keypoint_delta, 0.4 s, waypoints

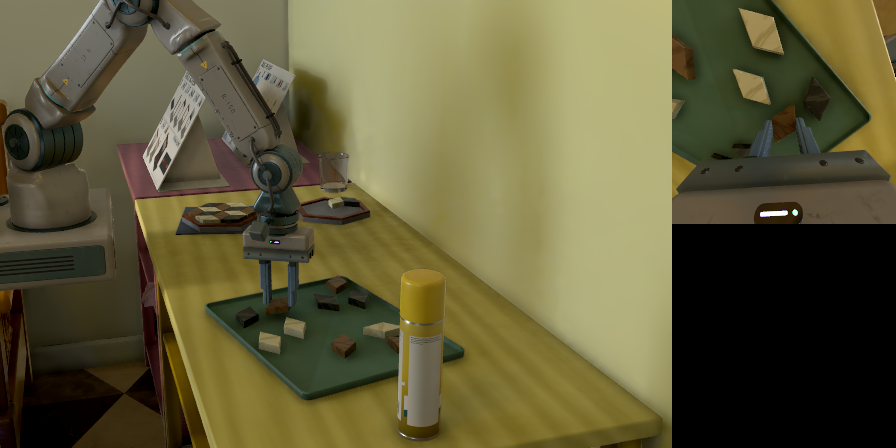R -94 551 1351, 0 100 0, -98 0 20, 32. Base. Camera 592, 0 30 95, 100 0 0

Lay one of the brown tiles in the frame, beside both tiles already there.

R527472647469500506533499499
